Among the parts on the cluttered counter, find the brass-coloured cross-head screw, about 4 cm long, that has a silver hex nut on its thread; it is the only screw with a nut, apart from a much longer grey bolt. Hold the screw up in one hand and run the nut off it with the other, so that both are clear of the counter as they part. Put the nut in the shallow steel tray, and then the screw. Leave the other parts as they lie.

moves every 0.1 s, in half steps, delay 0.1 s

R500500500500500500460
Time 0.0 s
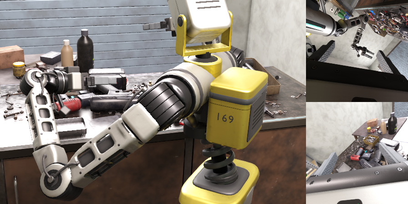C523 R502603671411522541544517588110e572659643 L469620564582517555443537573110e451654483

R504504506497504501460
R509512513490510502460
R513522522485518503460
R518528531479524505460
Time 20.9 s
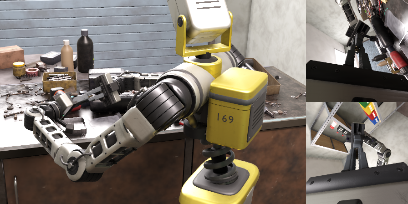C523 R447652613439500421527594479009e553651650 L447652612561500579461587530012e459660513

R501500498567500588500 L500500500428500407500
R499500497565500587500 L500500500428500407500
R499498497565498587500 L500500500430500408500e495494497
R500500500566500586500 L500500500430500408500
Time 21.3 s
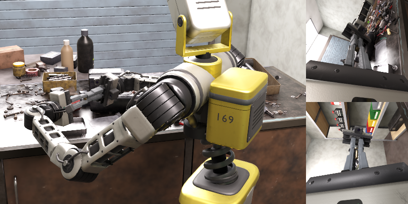C523 R447653612439500421472594521009e553654647 L447652612561500579519597485012e457659511

R500500500565500587500 L501500503429500406500
R500500500565500587500 L499500502429500405500
R499500497565500587500 L500500500428500407500
R499500497565500587500 L500500500430500408500
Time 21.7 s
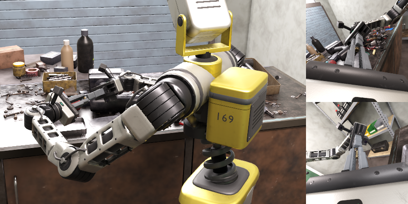C523 R447653613439500421427539556009e552659643 L447653612561500579571545446012e456658510

R499500497567500588500 L502500501430500408500
R500500500567500588500 L502500501428500407500e492494494
R498498499565500587500 L502500501428500407500
R498500499565500587500 L502500501431500406500
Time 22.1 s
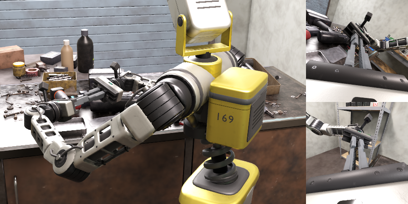C523 R448652613439500421431451553009e550664637 L447652612561500580570452447012e453655508

R498500499565500587500 L502500501431500406500
R498500499551500567500 L502500501445500427500
R498500499526502533500 L502500501471500465500
hold
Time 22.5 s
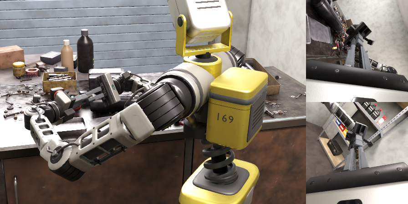C523 R448652613439500420463412528009e548666634 L447652612560500580535410473012e451653506

hold
R498500499500500500500
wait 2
R498500499501500498510
R498500499501500498508
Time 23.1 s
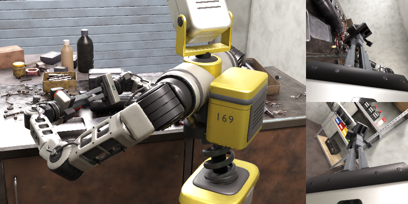C523 R448652613439500421465411528009e548666634 L447652612561500580534410474012e450653506

hold
hold
R500500500485500481500 L498500499515500519500
R500500500459500448500 L498500499543500553500
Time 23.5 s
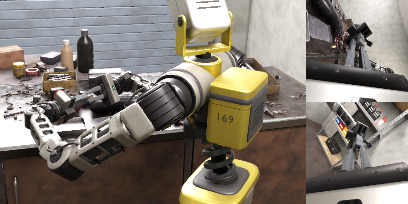C523 R447653612439500421464411527017e548666634 L447652612561501580535410474012e450653506

R500500500442500425500 L500500500562500581500
R499498502437500416500 L499500502569500589500
R499498502437500416500 L500500500568500591500
R500500500435500415500 L500502500566500590500
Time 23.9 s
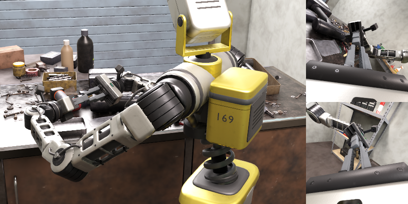C523 R447652612439500420427460556017e550663638 L447652612561500579574463443012e453656508

R501502498435500415500 L502500501568500591500e516514513
R500500500437500416500 L500500500569500589500
R500500500437500416500 L500500500569500589500
R500500500435500415500 L500500500568500591500
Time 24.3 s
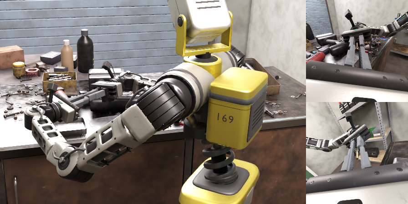C523 R447652612439500420423527558017e551660641 L447653612561500579575534443012e455658510

R500500500435500415500 L500500500568500591500
R500500500437500416500 L500500500569500589500
R500500500437500416500 L500500500569500589500
R500500500437500416500 L500500500569500589500
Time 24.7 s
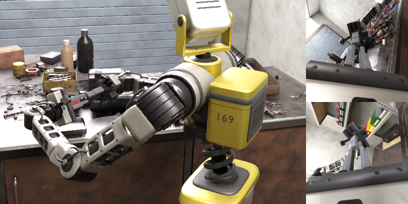C523 R447652612439500420461587530017e552656646 L447653612561500579530592477012e457659511

R500500500437500416500 L500500500568500591500
R500500500435500415500 L500498500569500589500e514508512
R500500500435500415500 L500500500569500589500
R500500500437500416500 L500500500569500589500
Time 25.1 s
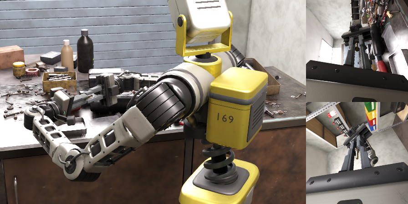C523 R447652612439500420520597484017e552651650 L447652612561500579466590526012e459660513

R500500500437500416500 L499500502568500591500
R500500500437500416500 L502500501568500591500
R500500500437500416500 L500500500569500589500
R500500500437500416500 L500500500569500589500
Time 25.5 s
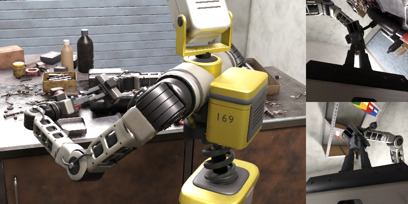C523 R447652612439500421568551448017e552646653 L447653612561500579424529558012e461661515

R500500500435500415500 L500500500569500589500
R500500500434500417500 L500500500569500589500e511504510
R500500500436500418500 L502500501568500591500
R500500500437500416500 L502500501568500591500
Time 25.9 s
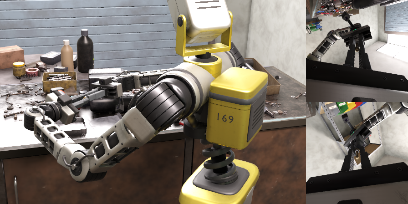C523 R447653612439500421575466443017e552640656 L447652612561500579436440549012e463662516

R500498500450500434483 L500500500554500570500
R498498499474500467500 L500500500527500534500
hold
hold
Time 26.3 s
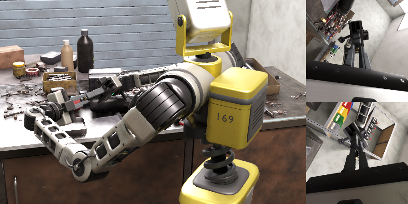C523 R447652612439500421554427458009e551637657 L447653612561500579467409525012e463662517

R501500498518500523500 L502500501483500480500
R500500500544500559500 L502500501455500443500
R500500500565500585500 L500500500435500415500
R498502499572500593500 L500500500429500405500e498498499
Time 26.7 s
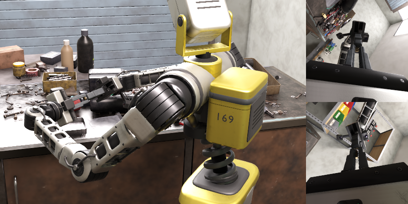C523 R447652612439500421567445449009e552639657 L447653612561500580451421538012e463662516

R498502499572500593500 L500500500429500406500
R500502500571500595500 L502498501429500405500
R500502500573500595500 L502498501429500405500
R500502500573502594500 L502498501429500406500
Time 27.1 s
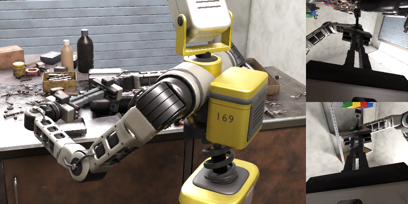C523 R447652612439499420576528442009e552644654 L447653612560500580420496560012e462661515

R498500499572502593500 L502498501429502406500
R498502499572500593500 L502500501427502405500e493496496
R498502499571500595500 L500500500427500405500
R500500500571500594500 L502500501429500406500
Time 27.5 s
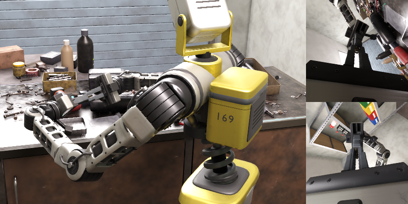C523 R447653612439500421524596482009e553652649 L447653612560500580453581535012e460661513

R498498499571500595500 L502498501429502405500
R498500499573500595500 L500500500429502406500
R498500499573500595500 L500502500427500406500e494496495
R499498497571500594500 L503500499427500406500
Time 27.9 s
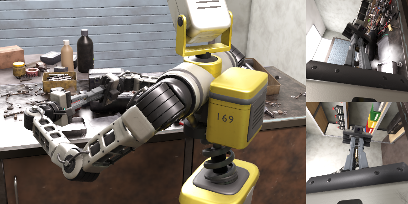C523 R447653612439500421464589527009e552656646 L447652612561500580511599492012e458659512

R501498498571500595500 L502500501427500405500
R498498499571500595500 L500502500429500405500
R498498499571500594500 L500502500429500406500
R498498499571500595500 L500502500427500405500
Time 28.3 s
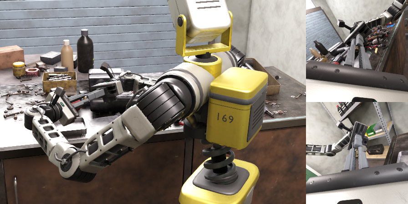C523 R447653613439500421421512560009e550662640 L447652612560500580572544446012e455658509

R498498499571500594500 L502500501427502406500
R498498499571500595500 L500500500428502407500
R499498497571500594500 L500502500429500406500e492492494
R501498498571500594500 L500502500427500405500
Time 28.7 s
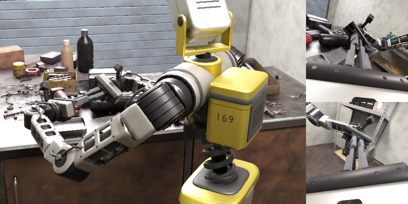C523 R447653613439500421441432545009e549665635 L447652612561500579572460444012e453655508

R501498498556500576500 L502502501443500426500
R498500499527500539500 L499502502471498465500
hold
hold
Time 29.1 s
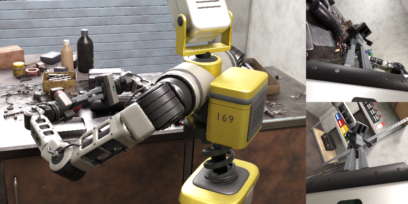C523 R447653613439500421477404517009e548667633 L447653612561500580546419465012e451654507

R501498498500500500510 L502500501500500500500
R501498498500500500508
hold
hold
